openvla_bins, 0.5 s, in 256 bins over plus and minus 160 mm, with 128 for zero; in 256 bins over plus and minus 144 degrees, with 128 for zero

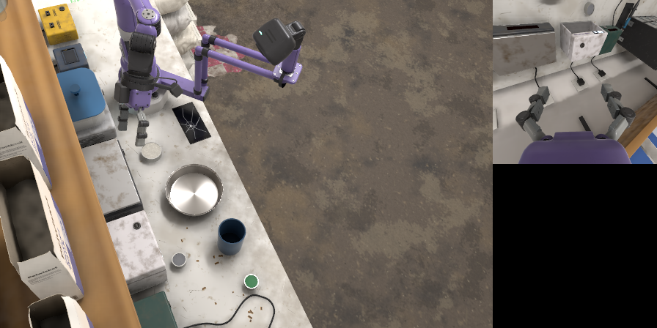R -252 -56 1100, -20 91 36, 57 41 -72, 82. Camera 1225, 10 -49 -86

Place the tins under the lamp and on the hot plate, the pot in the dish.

166 171 143 138 78 106 255
